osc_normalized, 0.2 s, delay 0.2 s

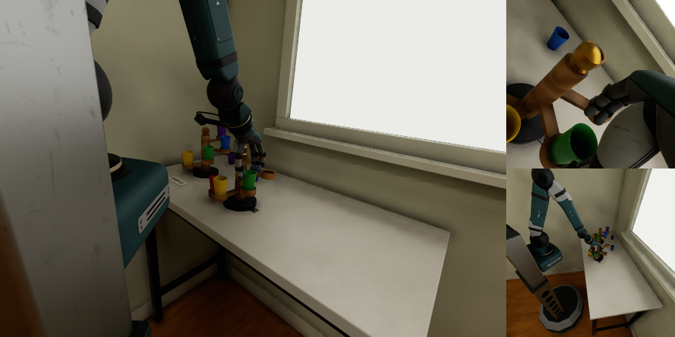R 390 -236 145, -2 -5 -100, 84 -54 1, 61, tips 15 8 124, 21 84 126, 4 84 125. Base. Camera -238 -230 367, 94 -3 -33, -1 -100 6

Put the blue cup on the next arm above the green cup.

[0.171, -0.110, 0.124, 0.031, -0.025, -0.046, -0.32, 0.000, 0.000, 0.000, 0.000, 0.000, 0.000, 0.000, 0.000, 0.000, 0.000, 0.000, 0.000]
